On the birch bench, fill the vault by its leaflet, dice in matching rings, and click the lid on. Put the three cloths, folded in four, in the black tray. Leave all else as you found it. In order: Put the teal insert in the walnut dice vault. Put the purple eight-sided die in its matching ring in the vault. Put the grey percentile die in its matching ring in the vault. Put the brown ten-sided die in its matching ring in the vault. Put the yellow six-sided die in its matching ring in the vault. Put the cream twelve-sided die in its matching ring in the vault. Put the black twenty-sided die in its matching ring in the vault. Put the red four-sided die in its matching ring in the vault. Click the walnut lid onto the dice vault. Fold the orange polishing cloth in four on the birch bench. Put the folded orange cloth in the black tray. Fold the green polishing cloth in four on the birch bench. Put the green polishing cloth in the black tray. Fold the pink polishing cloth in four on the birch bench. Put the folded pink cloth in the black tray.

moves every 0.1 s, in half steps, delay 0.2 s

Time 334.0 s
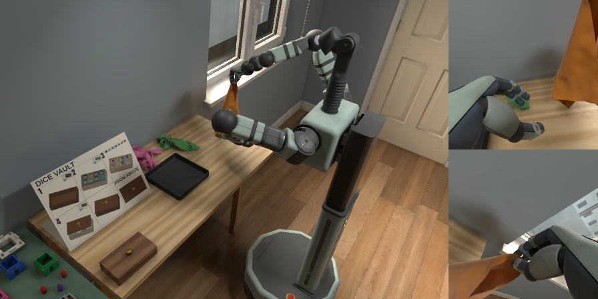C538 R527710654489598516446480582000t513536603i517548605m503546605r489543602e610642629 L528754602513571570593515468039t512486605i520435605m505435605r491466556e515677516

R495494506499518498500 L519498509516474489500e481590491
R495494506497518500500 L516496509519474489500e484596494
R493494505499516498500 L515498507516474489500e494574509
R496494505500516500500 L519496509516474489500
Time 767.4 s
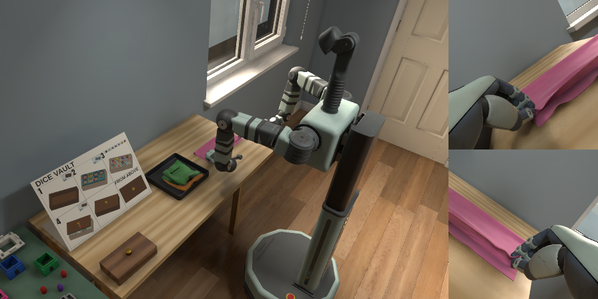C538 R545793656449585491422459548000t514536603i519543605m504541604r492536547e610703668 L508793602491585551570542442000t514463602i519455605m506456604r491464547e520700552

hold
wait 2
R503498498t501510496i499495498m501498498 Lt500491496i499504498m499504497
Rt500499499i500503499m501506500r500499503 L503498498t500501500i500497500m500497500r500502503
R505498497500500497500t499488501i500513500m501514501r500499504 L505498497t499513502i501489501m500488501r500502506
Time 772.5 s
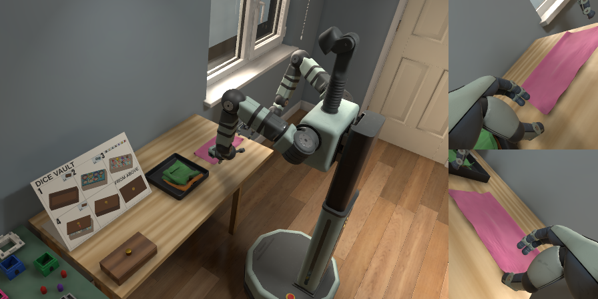C538 R548784645476596487406480526043t513512604i520567605m505567605r492534555e607679663 L513782592503596527559520421040t513486604i520434605m505435605r491467555e523675548

R484494487503486498500 L491486487498512501500
R485496486503484498500 L492486489497512502500
R485496486503484498500 L492488489497510502500
R485494486503486498500 L490488490497510502500
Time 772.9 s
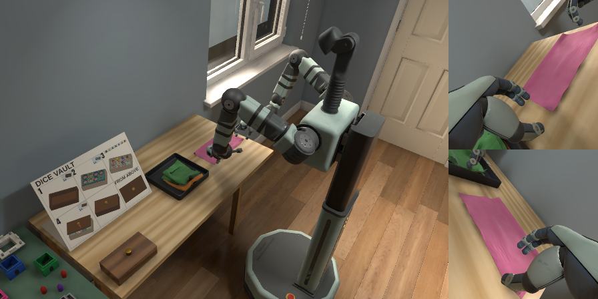C538 R545783643480597487403482516044t513511604i520568605m505568605r492534555e604678660 L511780589504597525552519417040t513487604i520434605m505434605r491467555e523673546

R484494487505486497500 L489486488497512502500
R482494485504484495500 L491486487497512502500
R485496486502484496500 L491488487497510502500
R485496486503486498500 L492486489497510502500
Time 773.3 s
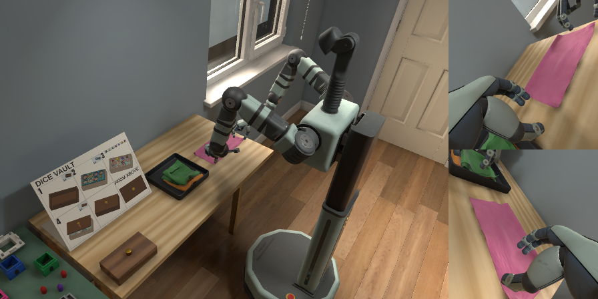C538 R541782640484598487401484504044t513511604i520568605m505568605r492534555e601676657 L509777587505597522544518412040t513487604i520434605m505434605r491467555e523670544

R485496486503486498500 L492486489497510502500
R484494487503484498500 L492486489497512502500
R484494487503484498500 L492486489498512501500
R485494486502484496500 L491488487498510501500
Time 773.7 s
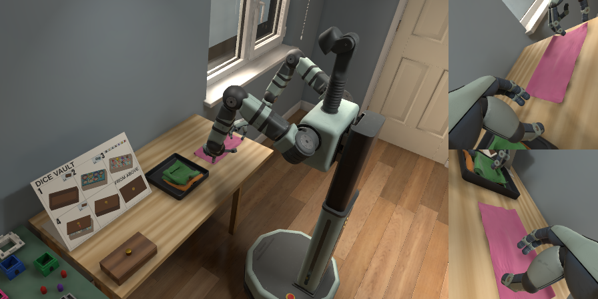C538 R538781637488599488401487493044t513511604i520568605m505568605r492534555e598675654 L506775585505598519537516409040t513487604i520434605m505434605r491467555e524668542

R485496486502486496500 L491488487497510502500
R484496487503486498500 L490488490497512502500
R482498485503484498500 L490488490497512502500
R482498485503484498500 L489490488498510501500
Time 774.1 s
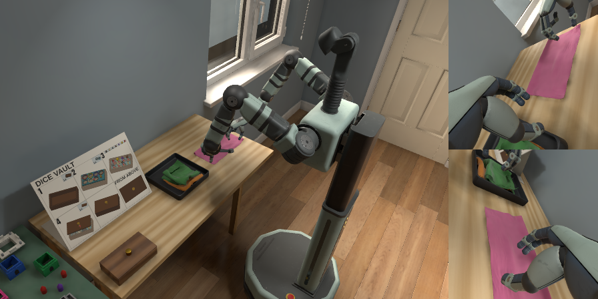C538 R534781634492599489402490482044t513511604i520568605m505568605r492534555e596675651 L504772582505598517529515406040t513487604i520434605m505434605r491467555e524666540

R481498484504486499500 L489490488498510501500
R480500482503486500500 L488490486498512501500
R480500482502484499500 L486490488500512503500
R479502483503484498500 L486492488500510503500
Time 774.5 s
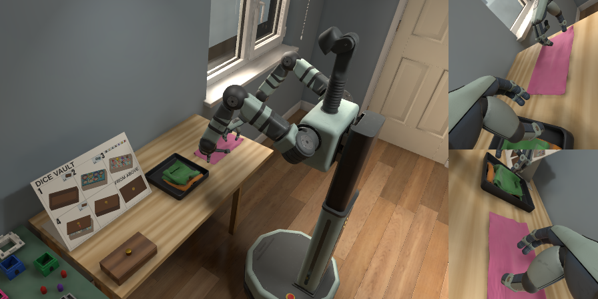C538 R530780631494599491405492470044t513511604i520568605m505568605r492534555e593675648 L501770580505599515521514403040t513487604i520434605m505434605r491467555e524665538

R477502484504484499500 L488494486497510502500
R477502482503486500500 L488494486497512502500
R479502483503486500500 L488492489500512503500
R479502483503484500500 L488492489500510503500
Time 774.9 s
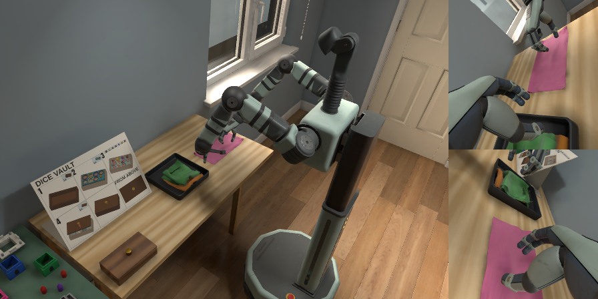C538 R524781627497600492409494459044t513511604i520568605m505568605r492534555e589678645 L498769577505599513513513402040t513487604i520434605m505434605r491467555e523666537

R477502482503484500500 L486492488498510501500
R477500482503484500500 L486492488498512501500
R477502482504486499500 L486494488498512501500
R479502483504486499500 L486494488500510503500
